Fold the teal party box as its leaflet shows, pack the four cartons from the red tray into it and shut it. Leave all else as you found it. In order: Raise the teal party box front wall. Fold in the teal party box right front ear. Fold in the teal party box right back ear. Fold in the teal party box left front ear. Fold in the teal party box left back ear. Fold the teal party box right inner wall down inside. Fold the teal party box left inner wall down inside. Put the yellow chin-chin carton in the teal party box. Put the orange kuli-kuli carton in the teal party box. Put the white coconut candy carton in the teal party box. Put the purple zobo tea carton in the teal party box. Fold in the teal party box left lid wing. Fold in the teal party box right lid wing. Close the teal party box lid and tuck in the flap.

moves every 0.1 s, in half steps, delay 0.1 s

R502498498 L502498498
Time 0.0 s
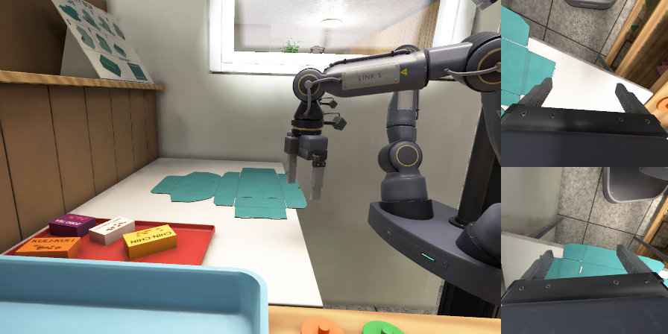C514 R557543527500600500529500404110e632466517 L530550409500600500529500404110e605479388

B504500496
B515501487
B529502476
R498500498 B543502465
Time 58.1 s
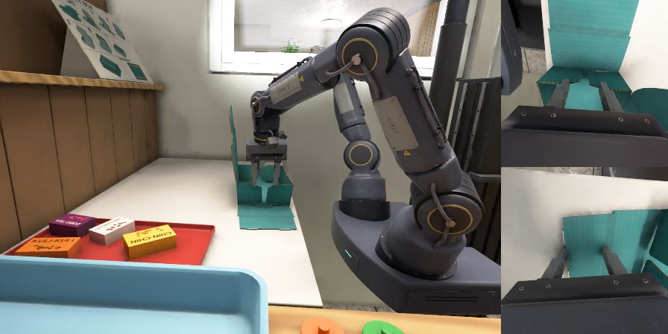C514 R511575537493600494510495401062e577471522 L511561450503599515400503497051e548476378

R501474486485502527500
R501472484479504527500
R501470484475504523500
R501464484471502517500
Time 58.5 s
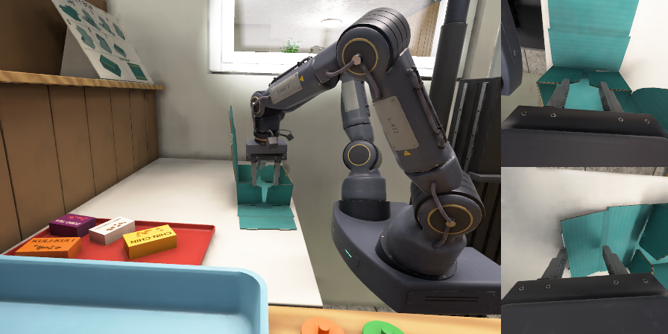C514 R510570536474595484509486401062e585469520 L511561450503599515400503498051e548476378

R501458482469500512500
R501450476472500505500
R502444468480500501500
R502440456492500500500 L504526496
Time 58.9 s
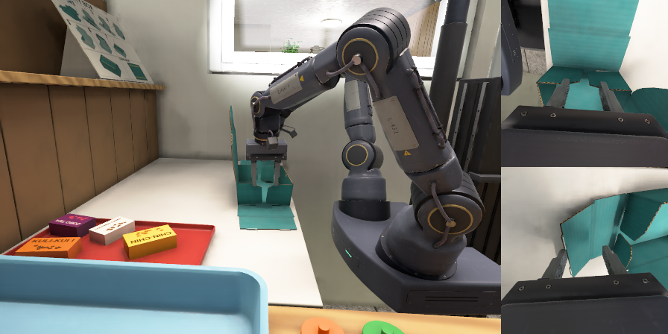C514 R511561533467588467510469406061e588468518 L511561450502599515400503498051e548476378

R503440446502498500500
R503448434512498501500
R502458430518500501500
R504464422520500501500
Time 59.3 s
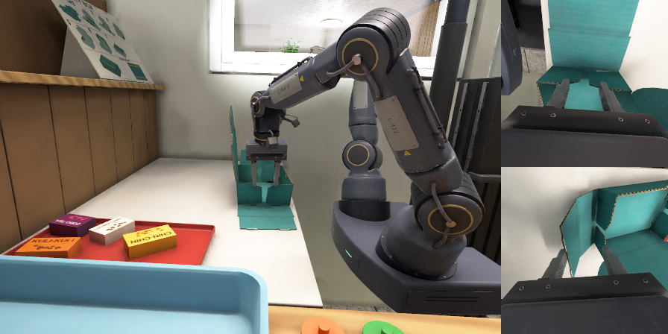C514 R511549521466590471510473404061e599465511 L511561450502599515400503497051e548476378

R504470420520500501500
R504482418518498501500
R503490434512498499491
R500490496506500500500
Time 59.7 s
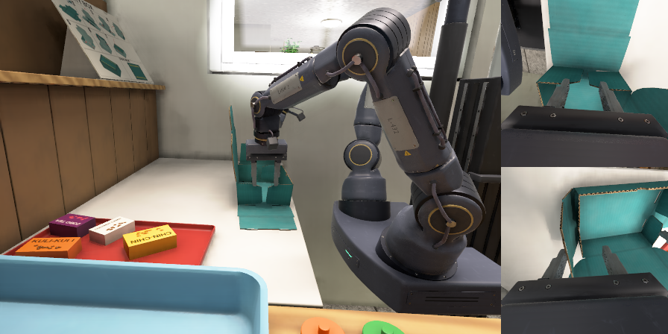C514 R512544505466593484510487401061e606465508 L511561450502599515400503497051e548476378

R497488564500500498486
R495490600494502492500
R493496608489502487489
R494500610487504481500
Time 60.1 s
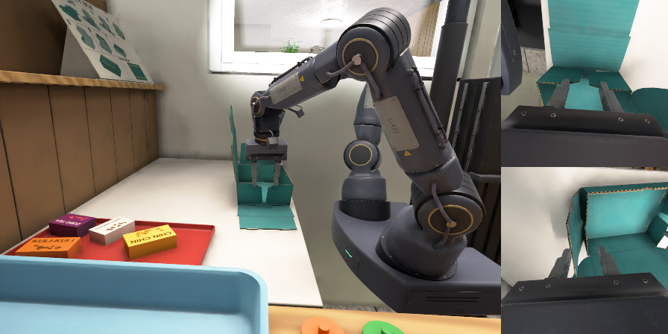C514 R511542518470594483509485402041e600465511 L511561450502599515400503497051e548476378

R495506608485504477500
R495518604489502483500
R497530596494502490500
R498544578498502494500e458526542
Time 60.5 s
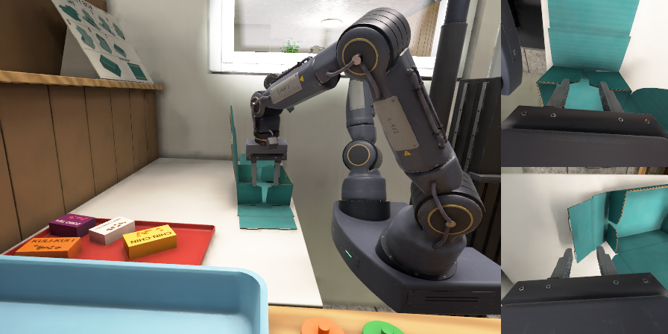C514 R510544541482595475505475403041e585469520 L511561450502599515400503497051e548476378

R499552554
R499536528
hold
hold
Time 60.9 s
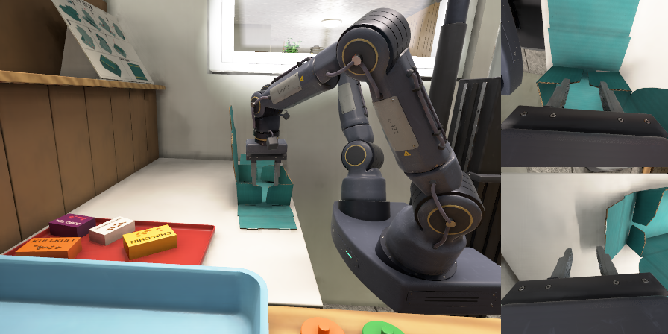C514 R510553551484595474503474404041e581472525 L511561450503599515400503497051e548476378

hold
R501522490
R501544484
R501554482
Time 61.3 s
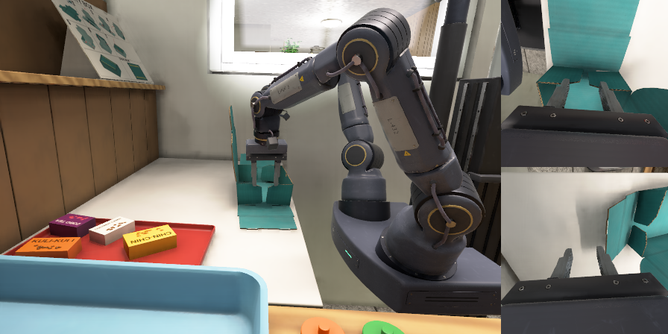C514 R510556550484595474503474403041e580472525 L511561450502599515400503497051e548476378

R501546482
R503526476
R502500470
R502476464
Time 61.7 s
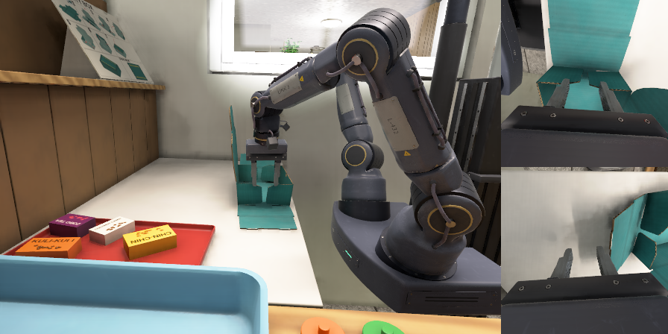C514 R510564546484595474503474403041e580472525 L511561450503599515400503497051e548476378

R502462460500500500507
R502456454
R502456452500500500529
R503458444
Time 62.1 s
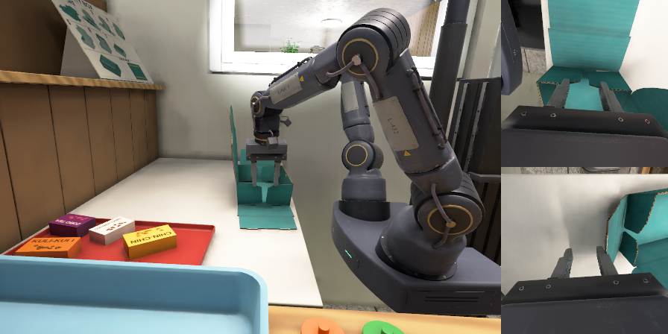C514 R510556537484595474503474403041e585469520 L511561450502599515400503497051e548476378

R505460432500500500539
R504474424
R502488420
R502502430
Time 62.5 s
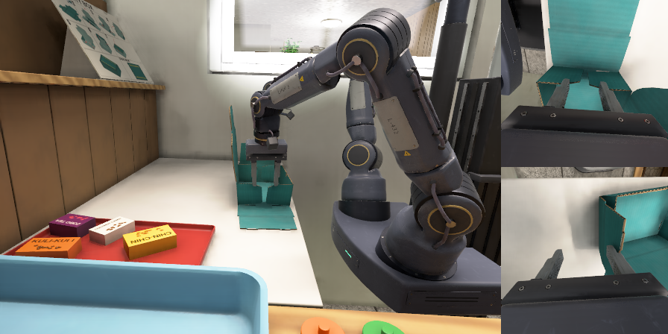C514 R511550523484595475503475403080e591467516 L511561450502599515400503497051e548476378

R503512442
R502524456498498500500
R502532464
R502532466
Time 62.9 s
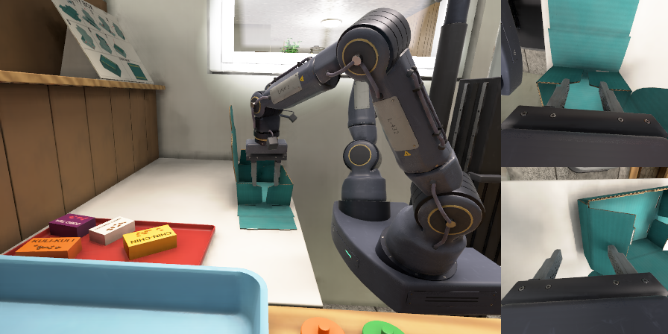C514 R511553511483595474503474403080e591466515 L511561450502599515400503497051e548476378

R500528464500500504492
R496524462501502510500
R490522462501504516486
R487524471507504520500
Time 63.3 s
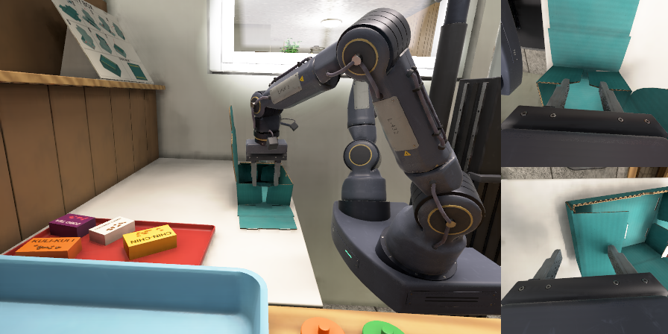C514 R510559504479594474504474403080e592466515 L511561450502599515400503497051e548476378

R485526483515504521482
R484530493523504525500
R482534499525504525493
R482534501521504525500
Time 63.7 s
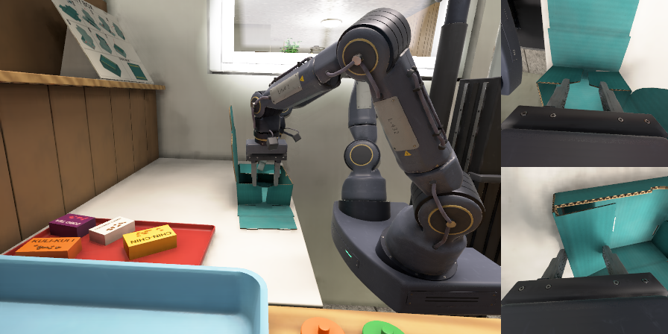C514 R507564502462592488504488401057e593466514 L511561450502599515400503497051e548476378

R480538499513502523493
R484534501507500520500
R486530501505500516497
R488526501503500514495
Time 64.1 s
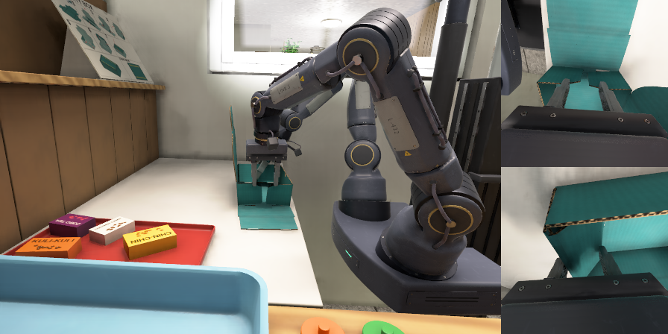C514 R504570502448585497503499400047e589467516 L511561450502599515400502497051e548476378

R494516498
R498508500498500502477
R499502510
R499496516500502500490
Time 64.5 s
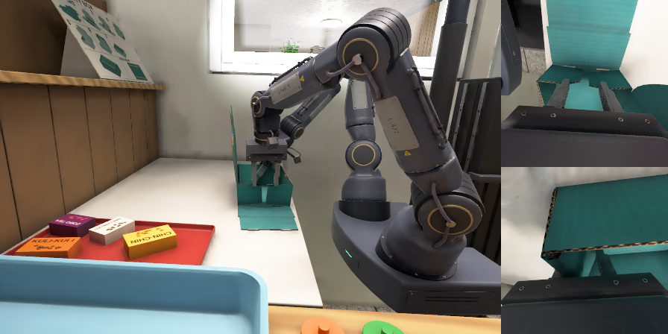C514 R503573503444583497504499400029e587467516 L511561450502599515400503497052e548476378

R499494522502502500490
R499494528504502500490
R499492522504502500490
R499492520504502498491
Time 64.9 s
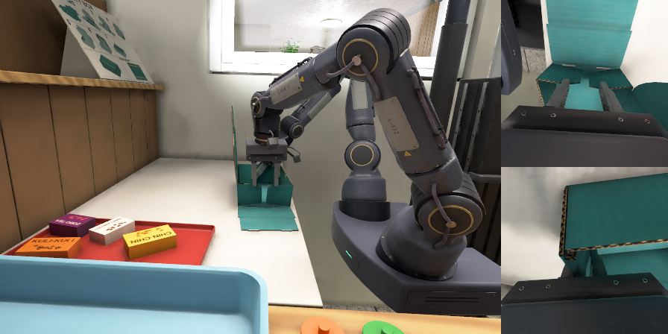C514 R503573505444582496505498400015e588467516 L511561450502599516400503497051e548476378

R499492514504502500494
R499494510504502500495
R500496506500502500495
hold
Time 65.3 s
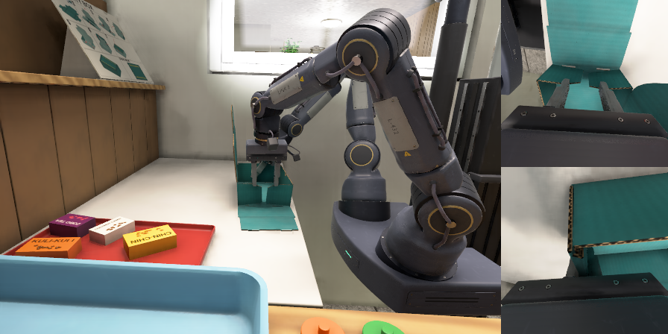C514 R502572506444583498505501400009e589467516 L511561450502599516400503497051e548476378

hold
R498512502
R500522500498500500500
R500524500
